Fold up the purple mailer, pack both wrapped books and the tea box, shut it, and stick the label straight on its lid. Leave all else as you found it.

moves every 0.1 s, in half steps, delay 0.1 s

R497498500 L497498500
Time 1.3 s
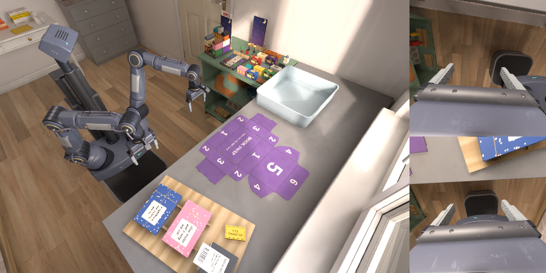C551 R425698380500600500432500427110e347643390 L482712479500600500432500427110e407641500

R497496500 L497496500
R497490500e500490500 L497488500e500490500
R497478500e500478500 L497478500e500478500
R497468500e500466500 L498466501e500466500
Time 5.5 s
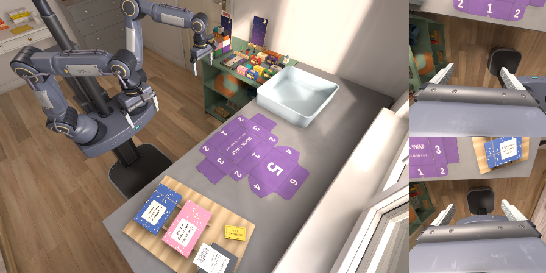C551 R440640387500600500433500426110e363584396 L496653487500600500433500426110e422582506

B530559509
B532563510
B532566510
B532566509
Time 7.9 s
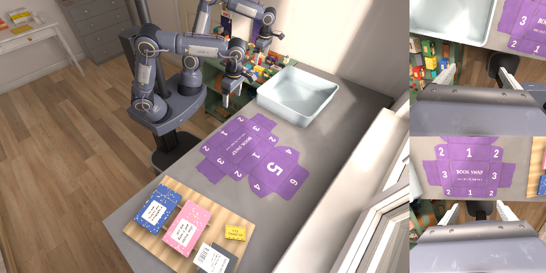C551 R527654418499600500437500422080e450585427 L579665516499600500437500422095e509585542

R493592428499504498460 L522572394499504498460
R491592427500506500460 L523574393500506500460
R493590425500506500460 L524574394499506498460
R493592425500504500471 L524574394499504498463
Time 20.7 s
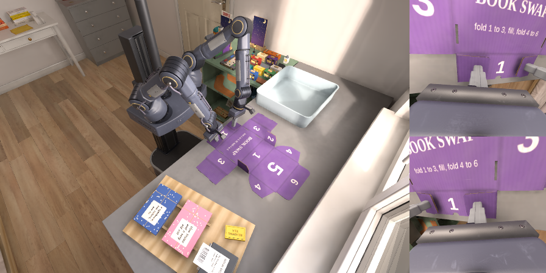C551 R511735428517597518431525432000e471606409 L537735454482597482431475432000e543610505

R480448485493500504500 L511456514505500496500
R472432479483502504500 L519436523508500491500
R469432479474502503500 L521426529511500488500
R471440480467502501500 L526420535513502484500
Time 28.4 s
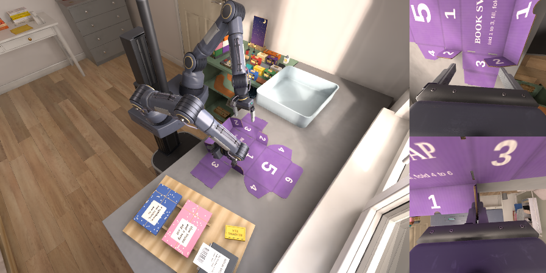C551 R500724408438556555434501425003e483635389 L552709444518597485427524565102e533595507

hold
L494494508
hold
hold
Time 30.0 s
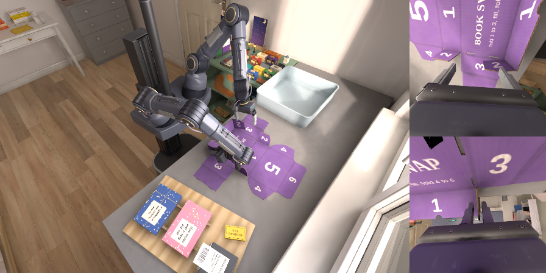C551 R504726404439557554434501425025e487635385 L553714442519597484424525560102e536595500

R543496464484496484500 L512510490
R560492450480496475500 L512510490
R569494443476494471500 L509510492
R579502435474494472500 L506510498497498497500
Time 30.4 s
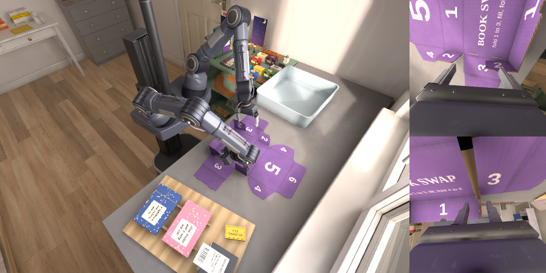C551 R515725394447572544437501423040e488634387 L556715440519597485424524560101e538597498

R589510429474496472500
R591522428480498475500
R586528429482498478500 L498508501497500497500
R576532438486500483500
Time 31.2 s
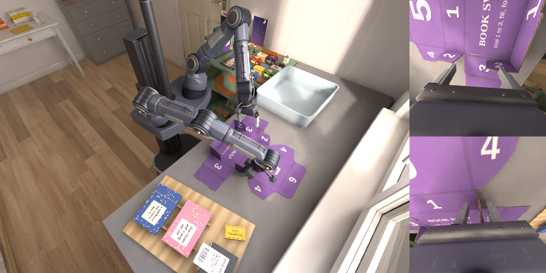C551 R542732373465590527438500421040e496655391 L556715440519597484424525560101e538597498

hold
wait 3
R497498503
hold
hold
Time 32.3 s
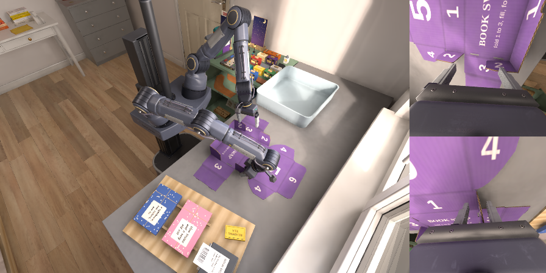C551 R543732373465590527438500421040e496659392 L556715440519597484424525560101e538597498

R499500498
hold
hold
hold
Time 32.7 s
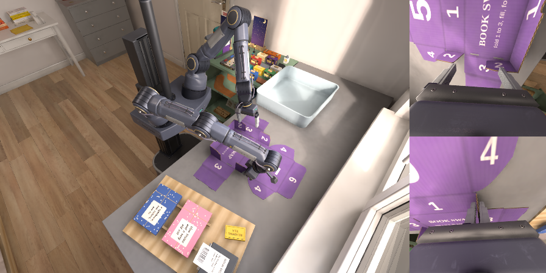C551 R543732372465590527438500421003e496660392 L556715440519597484424525560101e538597498

R497498500499500498500
R497496500495500494500
R496492501490500488500
R493486504483500480500
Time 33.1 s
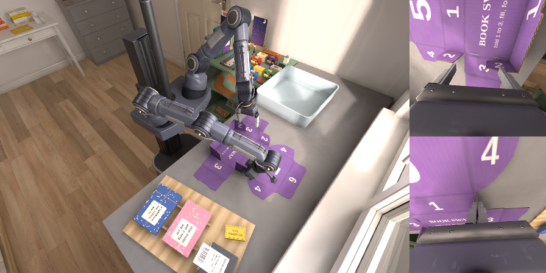C551 R543732372467590527438500421002e496657391 L556715440519597484424525560101e538597498

R491482505478500474500
R489480506476500471500
R488480507476500471500
R488482510476500471500
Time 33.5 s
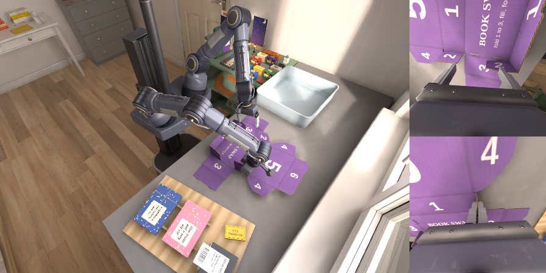C551 R542729373482597514438500422002e489633390 L556715440519597484424525560101e538597498

R488482510475498469500
R487484513475498469500
R486486514475498469500
R486488514476498471500
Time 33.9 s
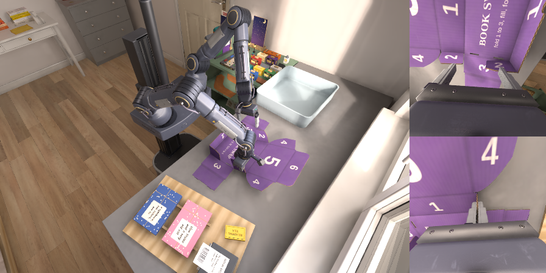C551 R540726375503600497437500422002e482615395 L556715440519597485424525560101e538597498

R484488516477498469500
R484490516476498471500
R486492517476498471500
R486496517476498471500
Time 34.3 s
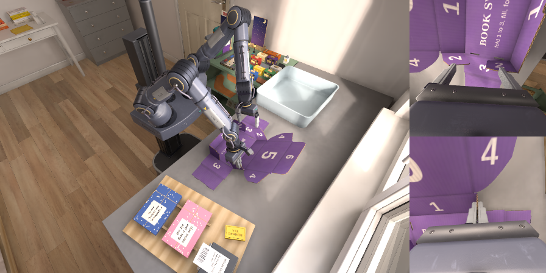C551 R536724377524595481437500422002e479605405 L556715440519597485424525560101e538597498

R484498518476498471500
R483496517476498471500 L500506500
R484498516477498472500
R486500511478498477500
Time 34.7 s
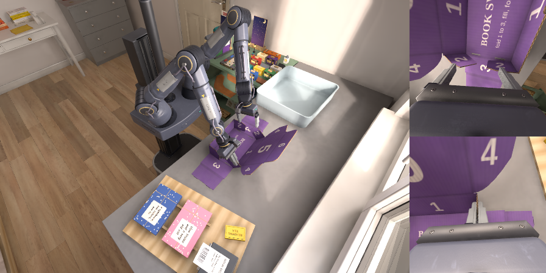C551 R533723380543584466438501422002e486604428 L556715440519597484424525560101e538597498

R489500509482500481500e538554588
R494502505488500489500
hold
hold
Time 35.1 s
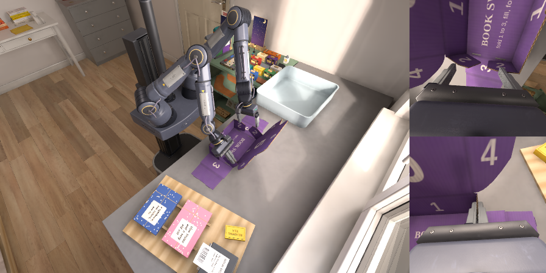C551 R531722382554572457438500422002e493612446 L556715440520597484424525560101e538597498

L499510498505504503505
L499514496509506511504
L502514496511504514500
R502502499499498498528 L500514500510502512500
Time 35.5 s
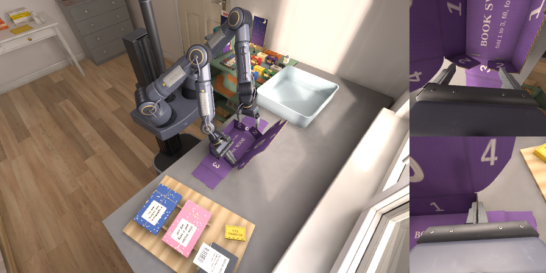C551 R531722382554572457438500422002e493612446 L556716439516598487424520562105e541599498

L498510501506502508500
hold
hold
R500502500 L497506503
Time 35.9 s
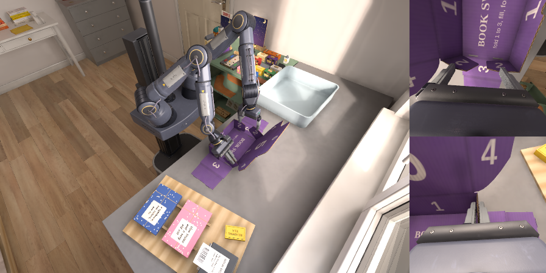C551 R531722382555572458438501421022e493613446 L557717439509599492424512564106e544603498

hold
R495496504
R481476515
R465456524501502502470 L495506504500500500495
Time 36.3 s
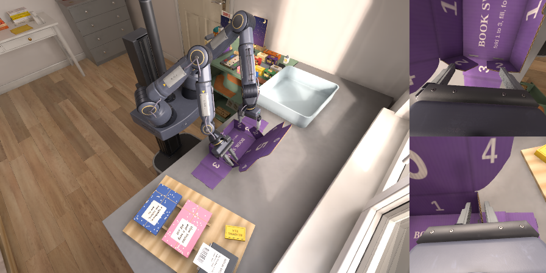C551 R531723382555572457438500421030e493613446 L557717439509599492424512564105e544603498

R447452520508502509500
R437462508514500517500 L492506506500500500487
R438480491520500525500 L491508508
R444494482523502528500 L489508509503500500479
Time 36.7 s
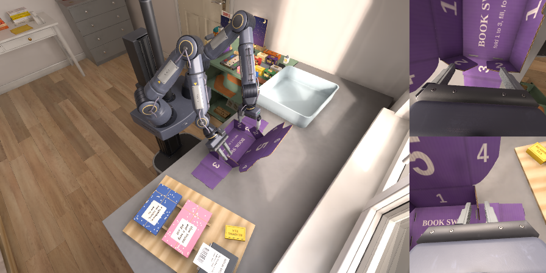C551 R522714385550577460438500422030e482600443 L557717439509599492424513564105e544602498

R446498475525502531500 L491508508
R446498475525502531500 L491508508503500503492
R446496472524502529500 L489510509504500505500
R447494474523500528500 L489510509505500506491
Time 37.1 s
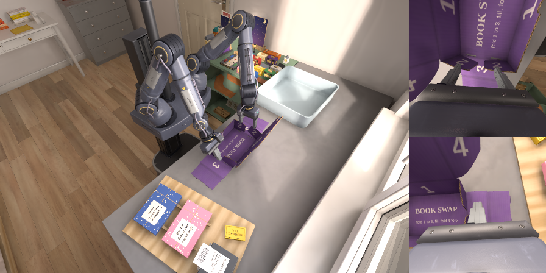C551 R511713381533591474437500422000e464590417 L555718440509599493424512564077e543602498

R446494475524500529500 L489512509506500508500
R446498475524502529500 L492510506506500508495
R440514469524502529500 L495514507508500509500
R437532461523502525500 L497514503509500511492
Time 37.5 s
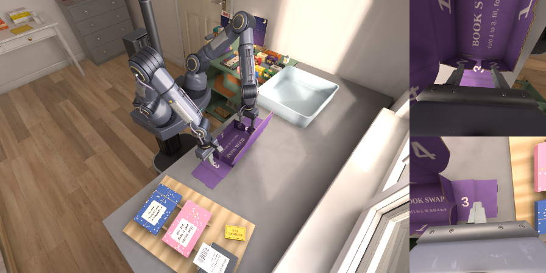C551 R500712375513598489436500423000e450591397 L554719441505600496423507564063e545603498

R443556453516500516500
R451572450508500509500 L498512501
R463572455
R472556466
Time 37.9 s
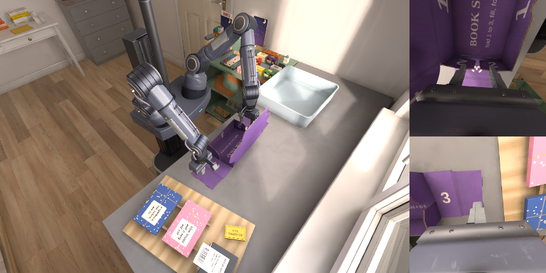C551 R489723366501600500436501423000e450599386 L553719442502600499423502564055e546605497

R485532481
hold
hold
hold
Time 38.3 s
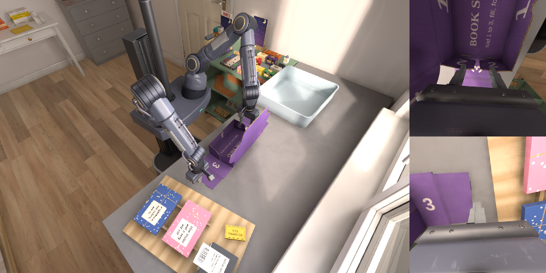C551 R486731361500600500436500423000e452604381 L553719442502600499423502564054e546605497

R500498500
R500502500
R500520503
R500538503500502500500
R500540503
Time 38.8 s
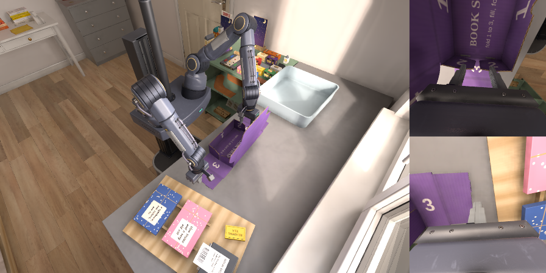C551 R486733361500600500436500423000e454607379 L553719442502600499423502564054e546605497

R501528502
R504514505
R506504508
R509502511
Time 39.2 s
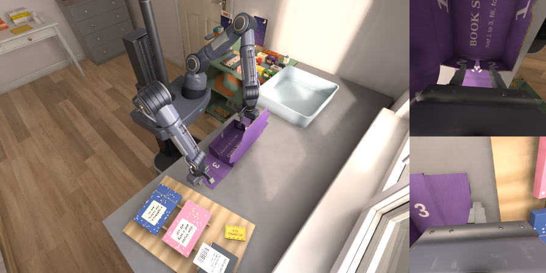C551 R486738361500600500435500424000e456609378 L553719442501600499423502564055e546605497

R511498514
R511480514
R509458511
R514438517
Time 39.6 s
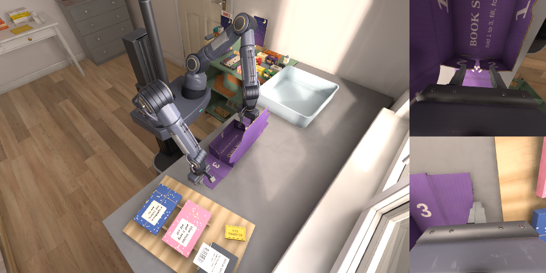C551 R487737362499600500435499424000e457608380 L554719442502600499423502564054e546605497

R518432524e470460527
R527430532e474460532
R527440532e480468529
R506472508
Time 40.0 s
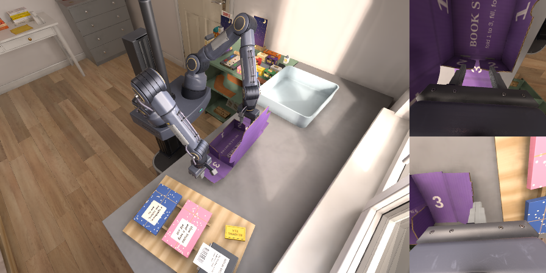C551 R489724365499600500435499424000e452600385 L554719441501600499423501564054e546605497

R479510478
R468548464
R473572470
R486572486
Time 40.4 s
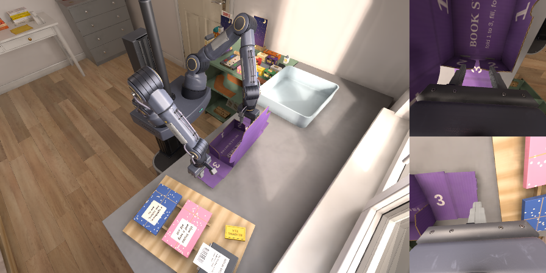C551 R488725363500600500436500424000e450601384 L554719441501600499423501564054e546605497

R496562498
R504534507
R510508512
R513470515
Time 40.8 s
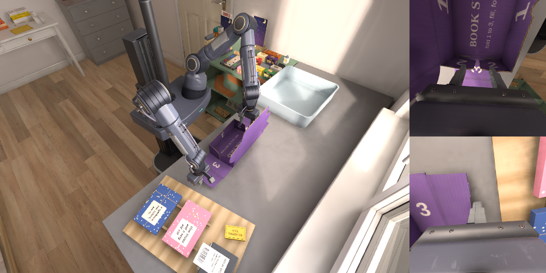C551 R486738362500600500435500424000e456609378 L554719441501600499423501564054e546605497

R514442517
R520424525
R527422532500500500522
R533426540
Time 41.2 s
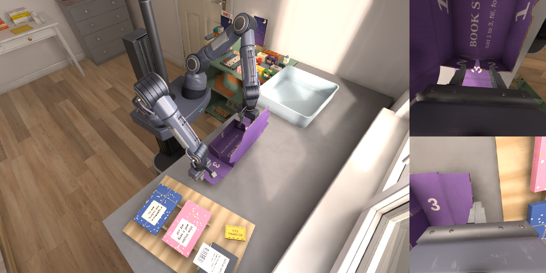C551 R490726365500600500435500424000e453600386 L554719441501600499423501564054e546605497

R538430546500500500540
R538438546500500500540
R536450543500500500540
R533460540502500499529
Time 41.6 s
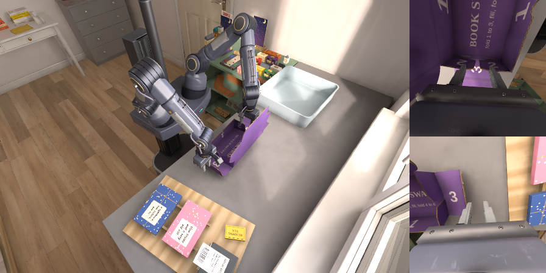C551 R496714373499600500435499424033e451595392 L554719441501600499423501564054e546605497

R536468543500500497523
R538484546503500495500
R541498549509500492500
R542512551515500487500
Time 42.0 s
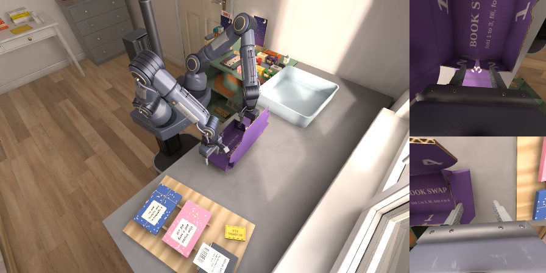C551 R503708381501600500435501424070e451592396 L554719441501600499423501564054e546605497

R541518549517500486500
R539528548517500486500
R537534545515500487503
R532542539510500490503
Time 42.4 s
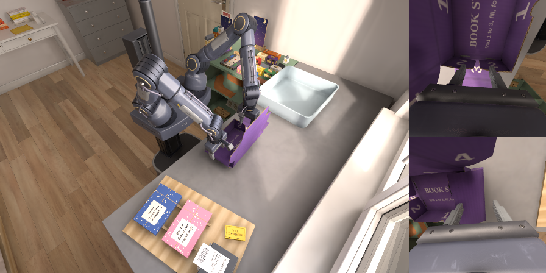C551 R512713392510599513436516425070e456597392 L554719441501600499423501564054e546605497

R527544532503500495490
R519546526495498504500
R512548521490498510474
R503546513484500516500
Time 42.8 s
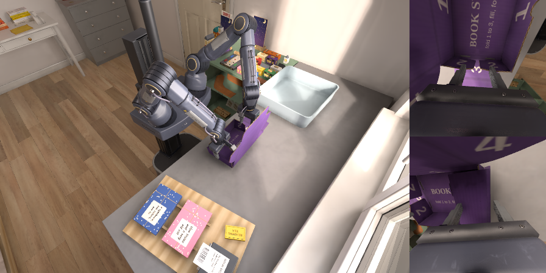C551 R517722398512598514437518425074e466601394 L554719442501600499423501564054e546605497

R491546502480500519467
R485546497480500517500
R490542498486500511490
R493540498492500506497
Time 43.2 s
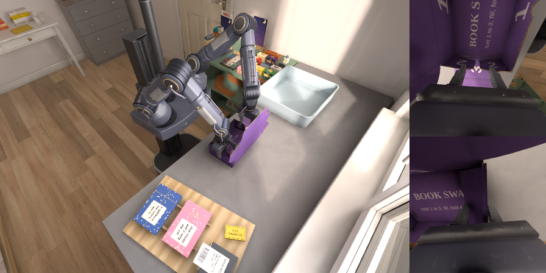C551 R517730399503600503436504424041e475604401 L554719442501600499423501564054e546605497

R495536497497500503488
R492522494
R490508490500500500477
R488498489
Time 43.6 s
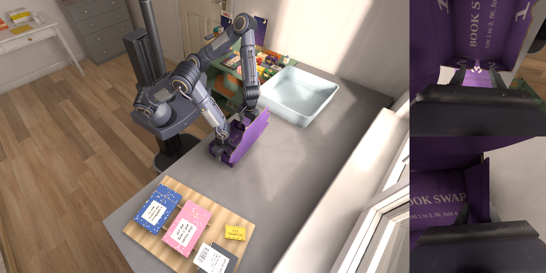C551 R516737399500600500435500424034e481608403 L554719442501600499423501564054e546605497

R490496488500500500490
R492496491498500501491
R491498492498500501491
R491498492498500501482
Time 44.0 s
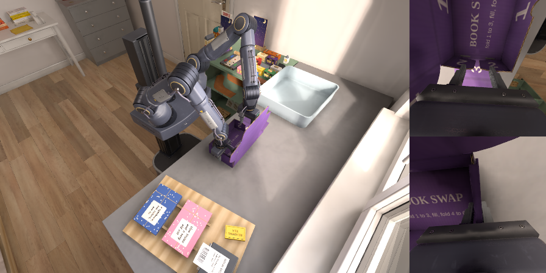C551 R515736397501600501436501424018e479608401 L554719442501600499423501564054e546605497

hold
hold
L498514504
hold
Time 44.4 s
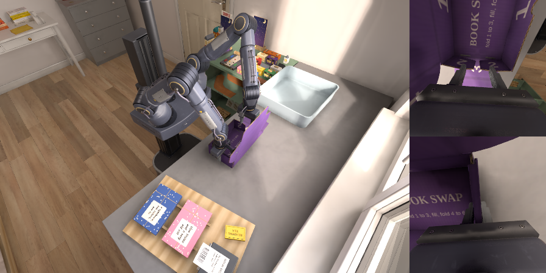C551 R514736396500600501435501424009e479607400 L554719441501600499423501564054e546605497

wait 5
R503498500
hold
hold
hold
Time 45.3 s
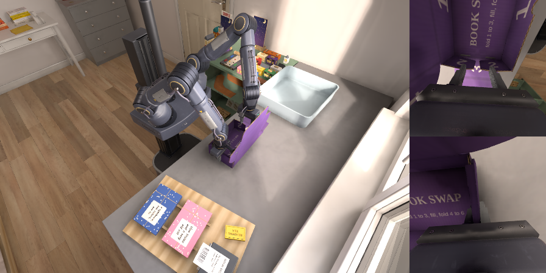C551 R514736396500600500436500423009e479607401 L554719441501600499423501564054e546605497

R506498495490500488507
R512496490480500475500
R517496486470500467500
R517498489470500467500
R517500489472500466507
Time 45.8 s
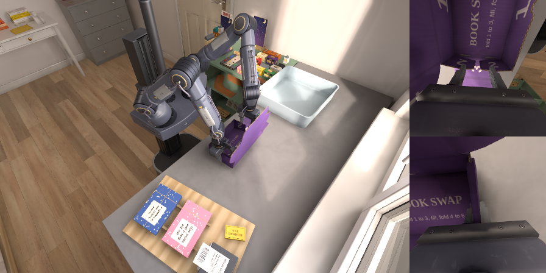C551 R516736394514598487436499423009e483605414 L554719441501600499423501564054e546605497

R517500489473502468500
R515502490472502469500
R512506490472500469500e559562635
R508508494480500475507e546560600
